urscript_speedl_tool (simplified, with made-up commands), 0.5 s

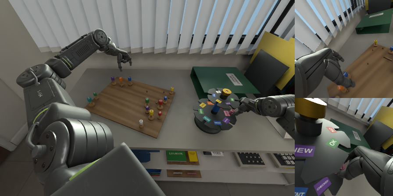R 406 450 363, -24 96 12, 44 0 90, 11, tips 13 22 104, 13 54 106, 5 37 56, -8 35 50, -18 34 45. L -121 364 622, 21 96 -16, -61 0 -79, 44, tips 13 1 104, 13 -75 105, 5 -37 62, -8 -34 56, -18 -33 50. Base. Head 49 45. Camera 555, 0 71 71, 100 0 0

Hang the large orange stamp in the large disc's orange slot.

right: speedl(in_tool([-0.062, -0.039, -0.085, -0.01, 0.00, 0.03]), a=5)
right: rq_move(175)
right: set_thumb([0.000, -0.019, 0.000])
right: set_index([0.000, 0.023, 0.000])
right: set_middle([0.000, 0.000, 0.008])
right: set_ring([0.000, 0.000, 0.007])
right: set_little([-0.001, 0.000, 0.002])
left: speedl(in_tool([-0.115, -0.012, 0.071, 0.05, -0.01, -0.21]), a=5)
left: rq_move(169)
left: set_thumb([0.000, -0.016, 0.000])
left: set_index([0.000, 0.012, -0.001])
left: set_middle([0.000, 0.000, 0.000])
left: set_ring([0.000, 0.000, 0.000])
left: set_little([0.000, 0.000, 0.000])
set_base([0.000, 0.000, 0.000])
set_head([0.00, 0.00])
